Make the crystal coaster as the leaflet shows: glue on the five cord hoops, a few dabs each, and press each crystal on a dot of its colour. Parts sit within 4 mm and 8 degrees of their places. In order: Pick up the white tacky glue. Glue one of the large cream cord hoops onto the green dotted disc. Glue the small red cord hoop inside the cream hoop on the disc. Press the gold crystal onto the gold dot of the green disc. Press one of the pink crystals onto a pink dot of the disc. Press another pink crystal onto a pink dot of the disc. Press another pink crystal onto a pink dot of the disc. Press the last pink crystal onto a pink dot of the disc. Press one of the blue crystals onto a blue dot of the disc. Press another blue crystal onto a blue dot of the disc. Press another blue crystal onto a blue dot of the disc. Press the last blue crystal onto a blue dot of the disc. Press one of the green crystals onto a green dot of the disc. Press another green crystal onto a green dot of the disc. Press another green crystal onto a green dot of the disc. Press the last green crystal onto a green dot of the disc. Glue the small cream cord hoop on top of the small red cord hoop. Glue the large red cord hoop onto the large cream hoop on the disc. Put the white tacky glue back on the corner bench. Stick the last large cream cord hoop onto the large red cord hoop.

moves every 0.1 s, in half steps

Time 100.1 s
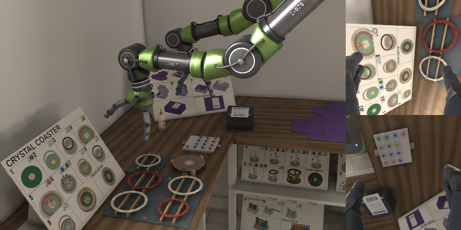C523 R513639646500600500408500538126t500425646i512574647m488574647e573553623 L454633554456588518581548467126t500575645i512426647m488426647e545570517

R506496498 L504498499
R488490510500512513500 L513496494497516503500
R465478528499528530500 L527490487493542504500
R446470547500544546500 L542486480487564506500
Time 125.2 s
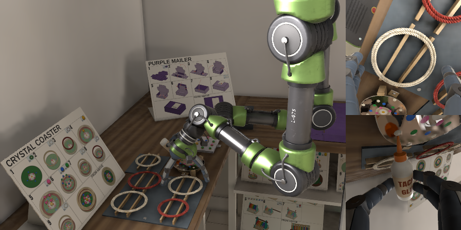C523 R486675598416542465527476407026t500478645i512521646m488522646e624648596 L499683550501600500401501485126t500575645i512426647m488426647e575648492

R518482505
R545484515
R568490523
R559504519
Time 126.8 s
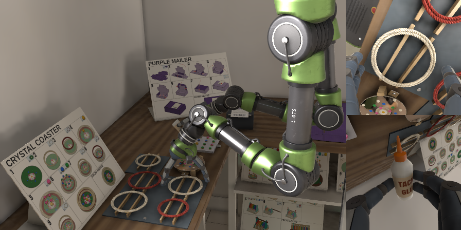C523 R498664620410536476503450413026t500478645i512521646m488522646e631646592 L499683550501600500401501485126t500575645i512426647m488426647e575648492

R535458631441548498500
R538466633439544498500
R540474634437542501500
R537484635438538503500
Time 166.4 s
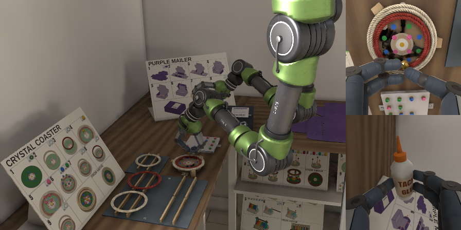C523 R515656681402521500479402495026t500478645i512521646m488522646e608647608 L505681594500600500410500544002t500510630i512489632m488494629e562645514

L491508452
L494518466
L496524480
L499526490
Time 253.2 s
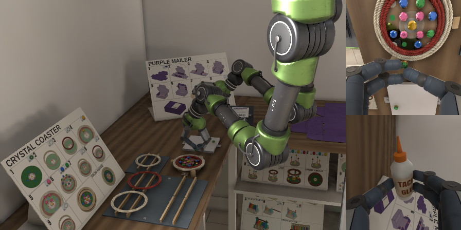C523 R515656681402521500479402495026t500478645i512521646m488521646e608647608 L511681600506600497410507544000t500508629i512489632m488494630e561644519

L490510463
L493518473
L496522482
L499522490t500497499i500506496
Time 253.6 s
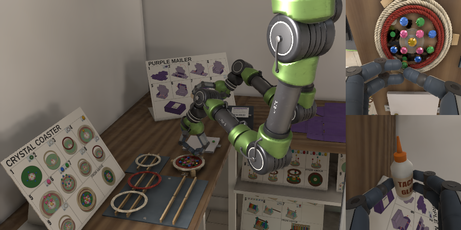C523 R515656681402521500479402495026t500478645i512521646m488521646e608647608 L509684596506600497410507544000t500508629i512489632m488494630e562645515

L501520496
L499512498
hold
hold
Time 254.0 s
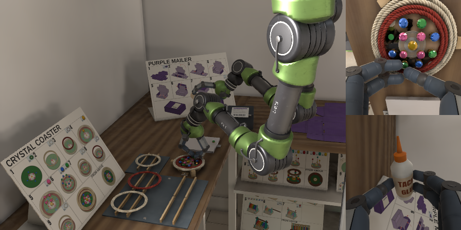C523 R515656681402521500479402495026t500478645i512521646m488521646e608647608 L509687595506600497410507544000t500509630i512490631m488494630e562645514

hold
Li500504499
Lt500499500i500501500
Lt500501500i500499500m500499500
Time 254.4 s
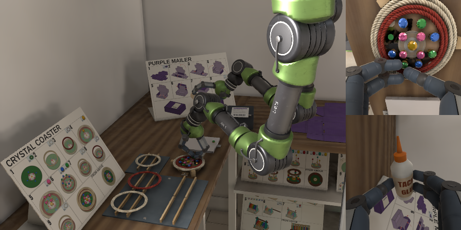C523 R515656681402521500479402495026t500478645i512521646m488521646e608647608 L509687595506600497410507544000t500509630i512490631m488494630e562645514

Lt500503500i500498499m500497500
L502492499499500496500t500504500i500496499m500496500
L503484497496500495500t500506500i500496500m500493501
L508486487496500495500i500498500
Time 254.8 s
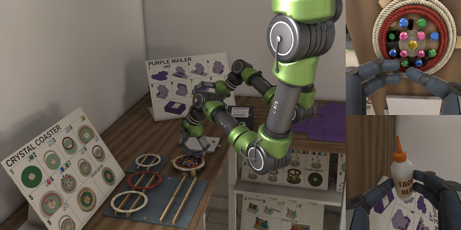C523 R515656681402521500479402495026t500478645i512521646m488521646e608647608 L509686595508600496410509544007t500513630i512487631m488491630e561645515

L515492474t500503499
L515502474
L510504484m500499500
L505510494
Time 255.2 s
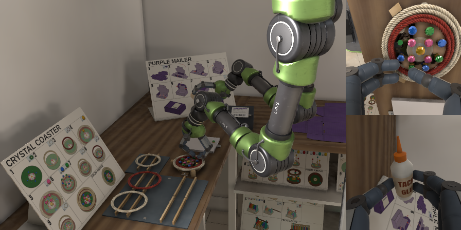C523 R515656681402521500479402495026t500478645i512521646m488521646e608647608 L511685592509599495411510544012t500516629i512486631m488487631e563645513

L501512497
hold
Lt500500501
hold
Lt500501502
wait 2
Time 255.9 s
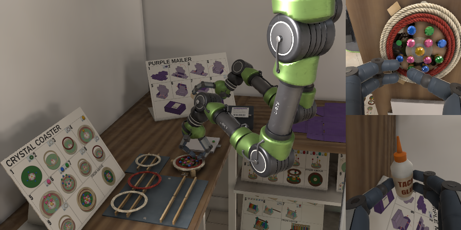C523 R515656681402521500479402495026t500478645i512521646m488521646e608647608 L511686592509600495411510544011t500514628i512486631m488486631e563646513

L503490497t500502503
L506476505
L521472540501500502500t500502502
L538478580504500505500t500500499
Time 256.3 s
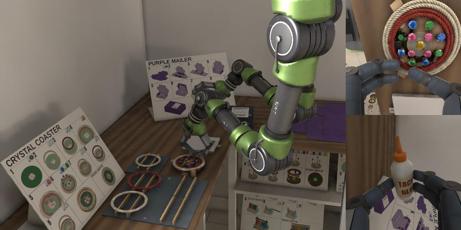C523 R515656681402521500479402495026t500478645i512521646m488521646e608647608 L513683595509600495411510544013t500516631i512486631m488486631e562645514

L555486613504500507500
L560492624504500507500
L558492624504500507500
L556494619504500507500
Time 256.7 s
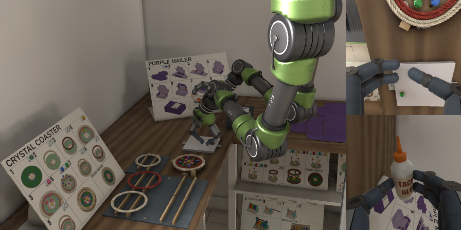C523 R515656681402521500479402495026t500478645i512521646m488521646e608647608 L522682616504600497410505544012t500515630i512486631m488486631e562641527

L550494604504500507500
L545494589504500505500
L535498571504500505500
L529502558
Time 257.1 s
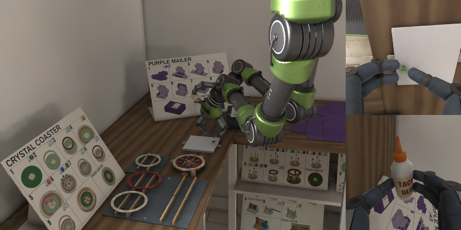C523 R515656681402521500479402495026t500478645i512521646m488521646e608647608 L529682631501600499410501544012t500515630i512486631m488486631e563636539

L521516540503500503500
L514526525
L507534510
L503534501
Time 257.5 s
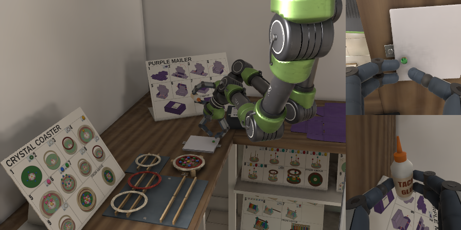C523 R515656681402521500479402495026t500478645i512521646m488521646e608647608 L531686636500600499410500544012t500515630i512486631m488486631e563634543

L501530497
L501524497
L499514498
hold
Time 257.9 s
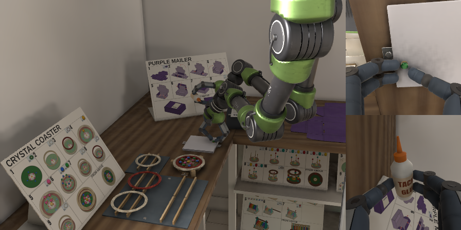C523 R515656681402521500479402495026t500478645i512521646m488521646e608647608 L531690636500600499410500544012t500515630i512486631m488486631e563634543

hold
hold
Lt500496500i500504500m500504500
Lt500495500i500505500m500505500
Lt500495500i500505500m500505500
